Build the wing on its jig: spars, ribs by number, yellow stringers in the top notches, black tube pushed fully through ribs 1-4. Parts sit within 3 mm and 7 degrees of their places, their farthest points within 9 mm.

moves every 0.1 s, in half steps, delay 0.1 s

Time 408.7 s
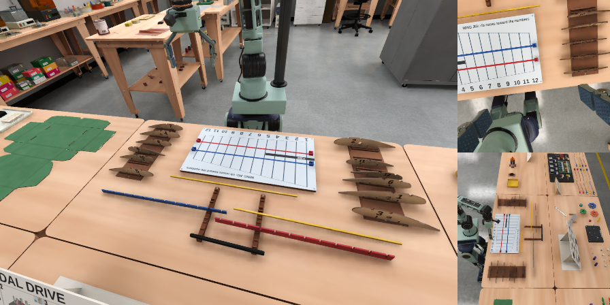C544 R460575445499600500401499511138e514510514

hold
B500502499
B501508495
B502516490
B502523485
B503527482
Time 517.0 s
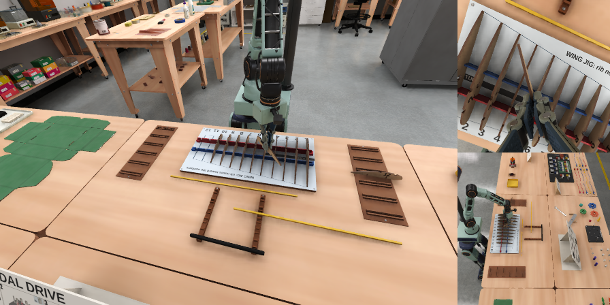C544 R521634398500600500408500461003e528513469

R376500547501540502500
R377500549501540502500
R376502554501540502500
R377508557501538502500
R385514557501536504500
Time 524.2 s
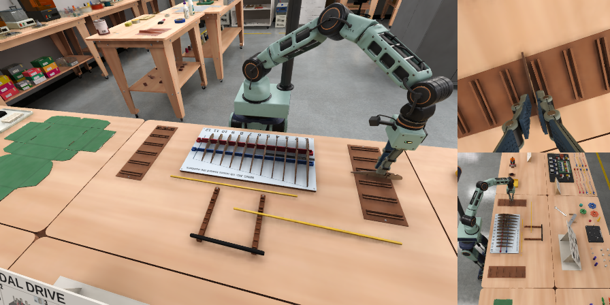C544 R620646372499600500528500596013e584550447

R500512500
hold
hold
R500498500
R498486501
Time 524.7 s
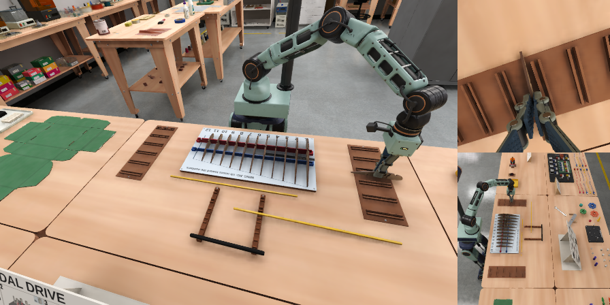C544 R620650372499600500529500596003e584552446

R494470502500498500500
R473442506500492500500
R447424511500484500500
R412436520500476500500
R387464527500470500500
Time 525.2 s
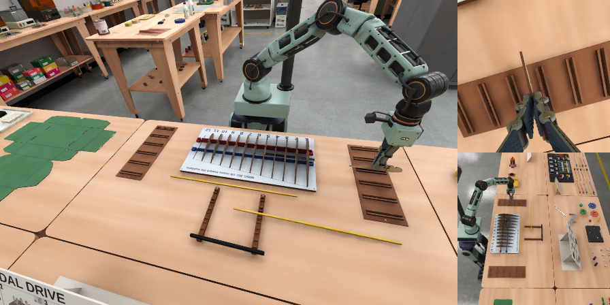C544 R615639374499600500523500597003e580543450

R376486531500466500500e438434532
R370496532502464501500
R370500534502464501500
R368500533501464502500
R370498534501464502500
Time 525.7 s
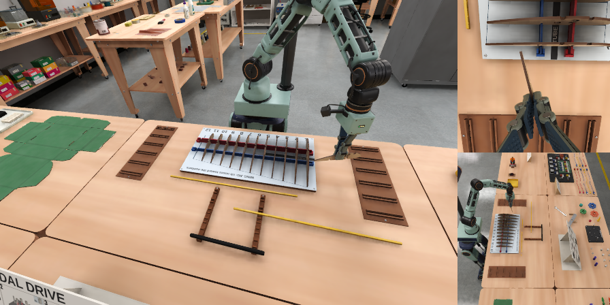C544 R581634382500600500492500600003e562525458

R371498536501464502500
R371500536501464502500
R372500538501464502500
R374500540501464502500
R372498540501464502500
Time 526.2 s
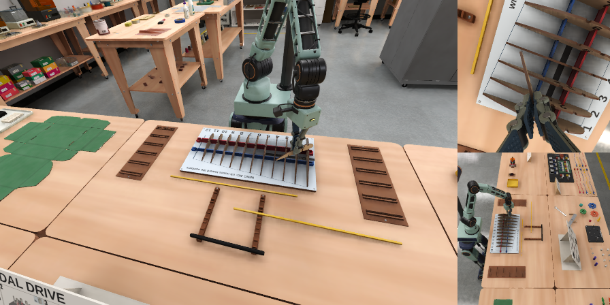C544 R546634392500600499459501591003e543516465

R372498540501464502500
R372500540501464502500
R373500542502464501500
R375500541502464501500
R373500544501462502500
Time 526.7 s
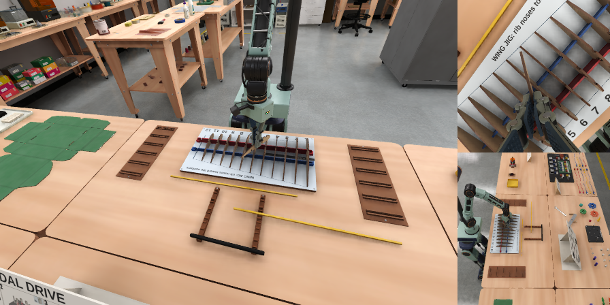C544 R512634403500600500431500573003e529512471

R376500545501464502500e479498500
R376500545501464502500
R375502543501464502500
R376508545501464502500
R380516546499464502500
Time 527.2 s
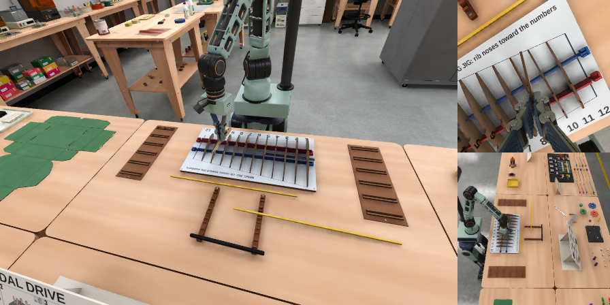C544 R477634416501600500411500546003e521512470

R403524538499472502500
R429526528501478504500
R461518515
R483510505501494502500
R496504501
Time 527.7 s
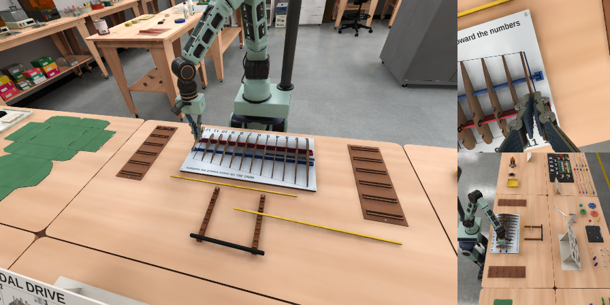C544 R454639425500600500403500524003e513516462

hold
hold
R502500499
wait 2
R502500499
hold
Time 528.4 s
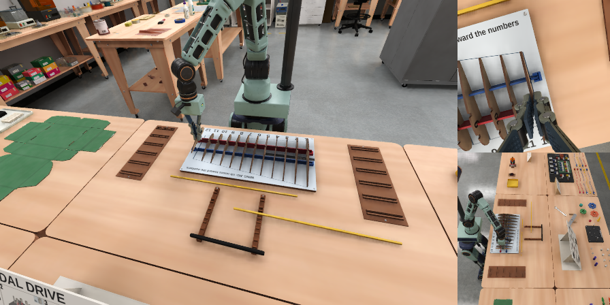C544 R454640425499600500403499523003e513516462

hold
hold
R500510500
R500520500500502500500
R500530500
R500534500
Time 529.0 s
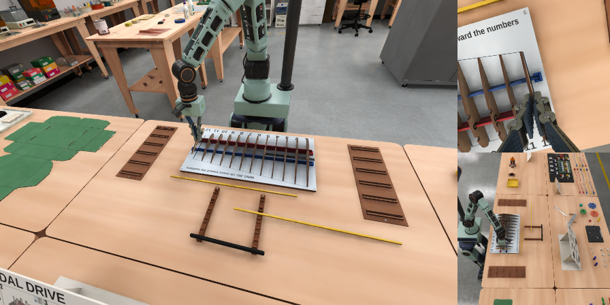C544 R454642425499600500403499523003e512516460

R498530501
R500526500
R500520500
R500514500
hold
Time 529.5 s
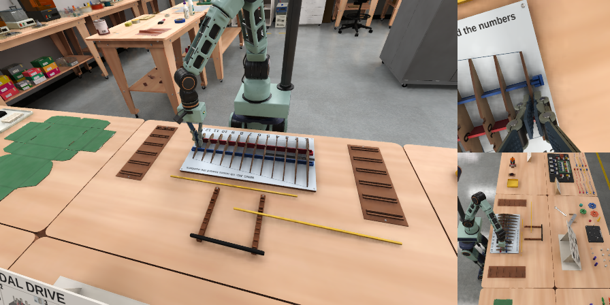C544 R454648425499600500403499524003e510519456

R500516500
hold
hold
R500508500
R500502500500500500513e505502496
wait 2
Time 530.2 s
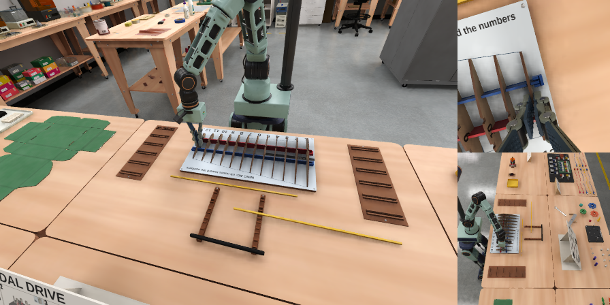C544 R454649425499600500403499524007e510519456

hold
R501496502
R500490500
R500478500
R500458500
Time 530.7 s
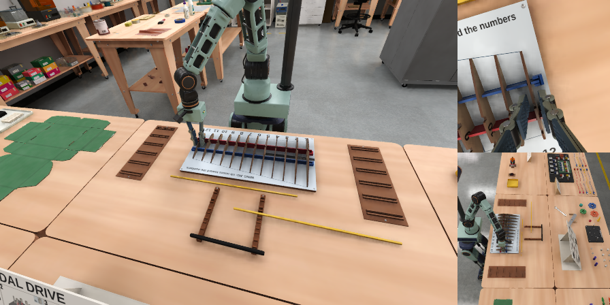C544 R454647425499600500403499524019e511518456

R500442500
R500450500
R499470498
R501488498
hold
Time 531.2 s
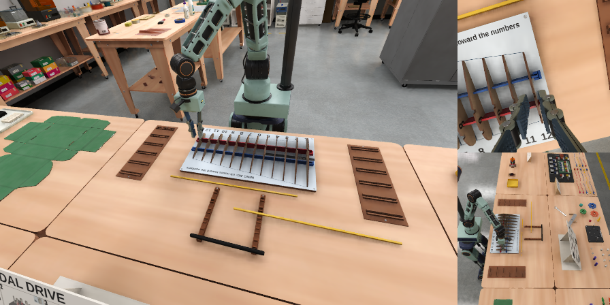C544 R454636425499600500403499524019e514515464

hold
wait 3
B500503500
B501508500
B502514500
B502520500
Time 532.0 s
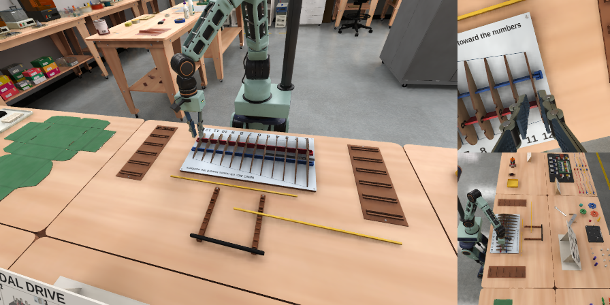C544 R455636424499600500403499524019e515515463

R500500500 B502525500
B503528500
B503531500
B504533500
B504536500
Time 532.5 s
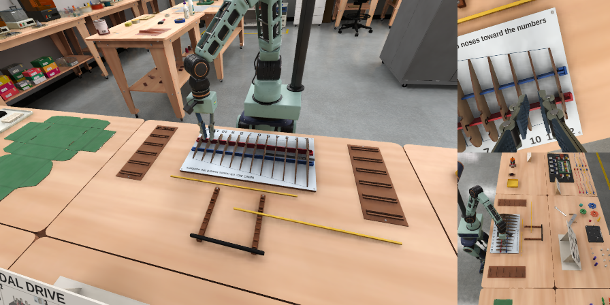C544 R468636420499600500403499524019e528515459

B504536500
B503536500
B503534500
B503532500
B503529500
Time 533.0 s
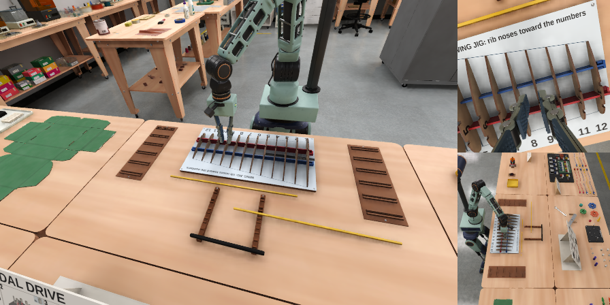C544 R487636413499600500403499524019e546515452

B503526500
B503521500
B502516500
B501510500
hold
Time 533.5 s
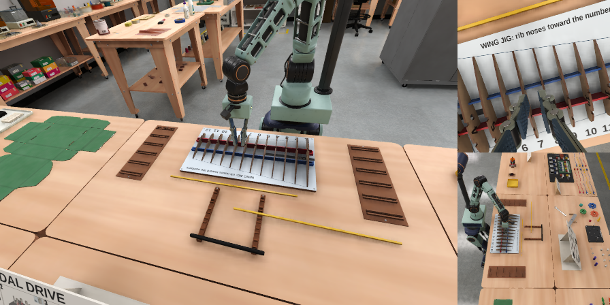C544 R499636408499600500403499524019e559515448

hold
hold
hold
hold
R499500496500506500500
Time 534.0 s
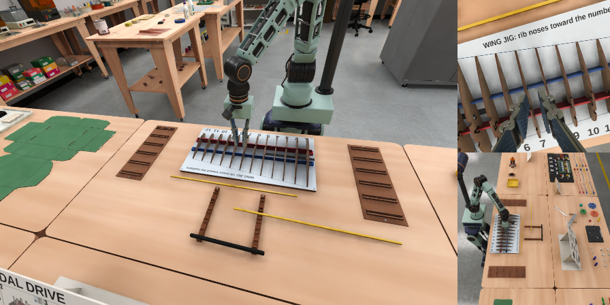C544 R500636408499600500403499524019e560515447

R497500488500512500500
R492500473500526500500
R487500462500542500500
R485502452500552500500
R483502447500556500500
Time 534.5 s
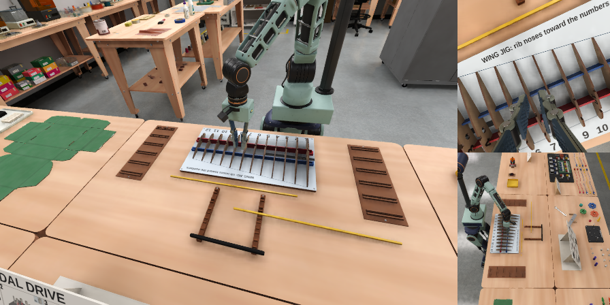C544 R498636403499600500409499542019e560517442

R484500444500558500500
R482500445498560501500
R483500447498560501500
R483500447498558501500
R483502447500558500500e504536449
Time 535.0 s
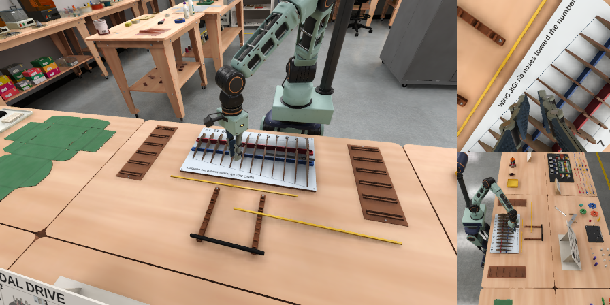C544 R494636389499600500445499583019e560524429

R482504445500560500500e504540447
R482512445498560501500e501542450
R483518447498558501500
R484524450500554500500
R488526456500548500500
